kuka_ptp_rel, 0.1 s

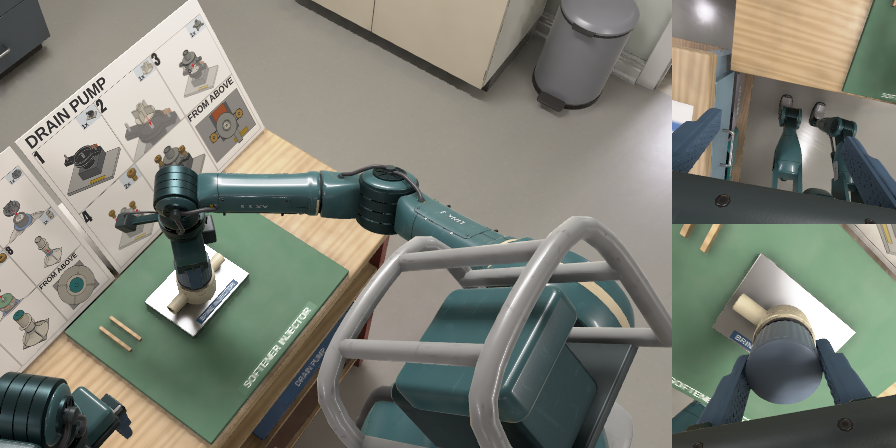R joints 65 17 -65 64 -119 94 168, 566 -120 107, 0 0 -100, 80 -61 0, 58. L joints 111 57 -94 117 -73 97 -119, 383 228 322, -1 0 -100, 0 -100 0, 110. Torso joints 430. Base. Camera 59 265 1208, 28 -46 -84, -80 -59 5

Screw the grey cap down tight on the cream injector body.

R: PTP_REL {A1 0.51, A2 0.15, A3 -0.99, A4 -0.05, A5 0.83, A6 -0.43, A7 -7.80}
R: GRIP(73.0)
L: PTP_REL {A1 -0.01, A2 0.06, A3 0.00, A4 0.01, A5 -0.01, A6 -0.01, A7 -0.05}
